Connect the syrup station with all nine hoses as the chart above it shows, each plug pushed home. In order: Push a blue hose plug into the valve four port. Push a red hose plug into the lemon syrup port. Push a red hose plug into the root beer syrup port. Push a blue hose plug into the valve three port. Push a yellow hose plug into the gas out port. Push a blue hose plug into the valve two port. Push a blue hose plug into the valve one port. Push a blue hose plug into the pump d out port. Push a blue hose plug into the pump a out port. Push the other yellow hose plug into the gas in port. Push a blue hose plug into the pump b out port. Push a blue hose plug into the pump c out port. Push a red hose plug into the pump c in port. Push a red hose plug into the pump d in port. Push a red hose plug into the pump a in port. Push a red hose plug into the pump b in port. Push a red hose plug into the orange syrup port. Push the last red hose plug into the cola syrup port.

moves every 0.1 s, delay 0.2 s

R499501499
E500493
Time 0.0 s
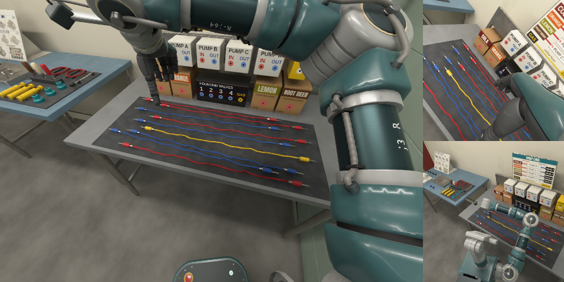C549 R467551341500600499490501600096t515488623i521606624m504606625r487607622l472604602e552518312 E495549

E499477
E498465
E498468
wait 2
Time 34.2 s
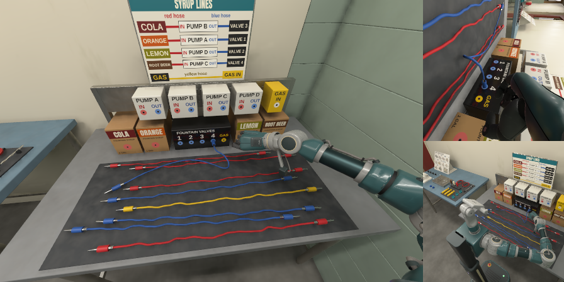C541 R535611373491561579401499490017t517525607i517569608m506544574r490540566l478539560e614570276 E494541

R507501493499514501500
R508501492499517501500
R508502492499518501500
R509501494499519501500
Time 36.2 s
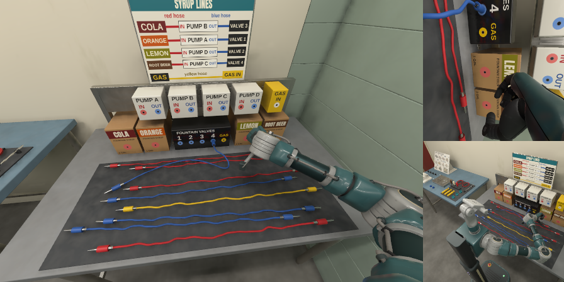C541 R558613375566570529462498592017t517525607i517569608m506544574r490540566l478539560e600585287 E494541

R508509518499518501500
R508511517499517501500
R506516511499512500500e484503511
R502519505500506500500e492502505
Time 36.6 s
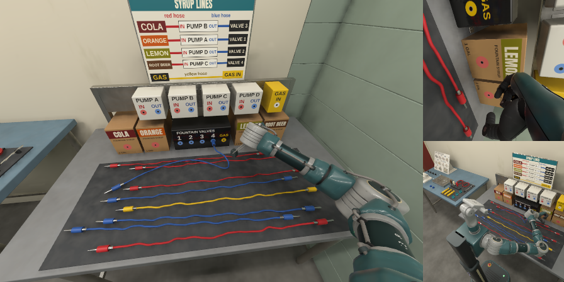C541 R563616382570571509487500599017t517525607i517569608m506544574r490540566l478539560e590587295 E494541

R501514500e498503500
hold
hold
hold
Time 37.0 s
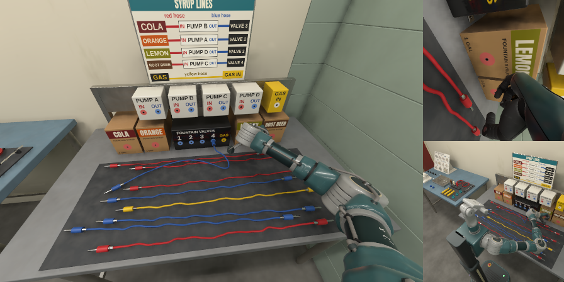C541 R564622383570571505493500600017t517525607i517569608m506544574r490540566l478539560e588588296 E494541

R502518501497498499500
R506535503494497499500
R506540503495498499500
R503532501498498500500
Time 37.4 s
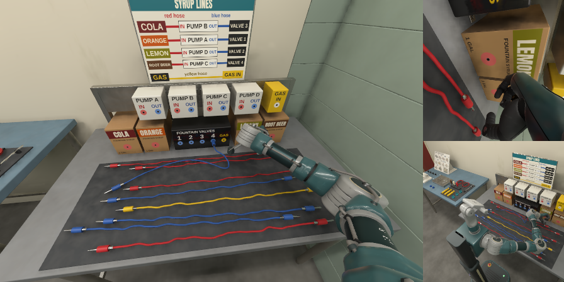C541 R564627384571570504491503600017t517525607i517569608m506544574r490540566l478539560e588590296 E494541

R500519499499499500500
hold
hold
R499500499
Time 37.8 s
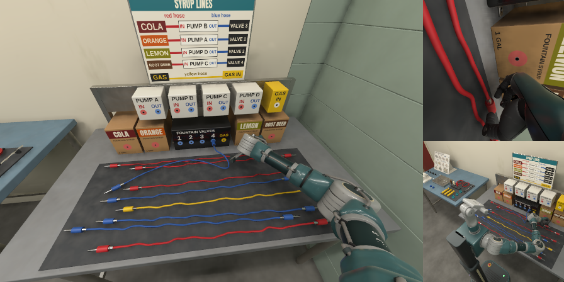C541 R566637384571570503489507599017t517525607i517569608m506544574r490540566l478539560e586593295 E494541

R499501499
R499502499
R499504499
R499505499
R499504499
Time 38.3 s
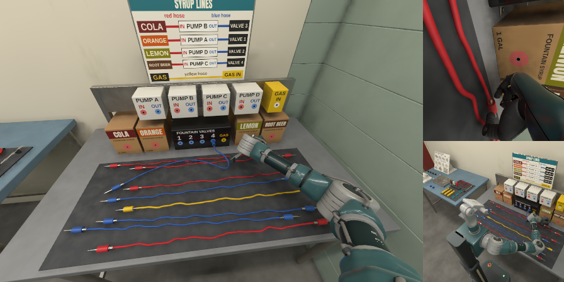C541 R566638384571570503489507599017t517525607i517569608m506544574r490540566l478539560e586593295 E494541

hold
R500500499
R499500499i500499500
hold
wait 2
